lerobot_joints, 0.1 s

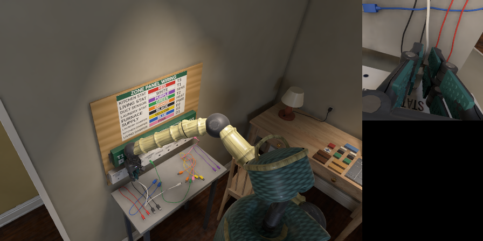R joints 113 -17 50 72 -50 -56 48, 723 346 135, 5 2 -100, -37 93 0, 11. Torso joints 677. Camera -235 454 1332, 72 -29 -63, -34 -94 5
{"j1.pos": 113.4, "j2.pos": -17.4, "j3.pos": 50.0, "j4.pos": 71.5, "j5.pos": -50.3, "j6.pos": -56.0, "j7.pos": 47.7, "grip.pos": 10, "t1.pos": 676.9}

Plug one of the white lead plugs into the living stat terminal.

{"j1.pos": 113.8, "j2.pos": -17.7, "j3.pos": 49.5, "j4.pos": 71.6, "j5.pos": -50.9, "j6.pos": -54.7, "j7.pos": 48.3, "grip.pos": 0, "t1.pos": 676.9}
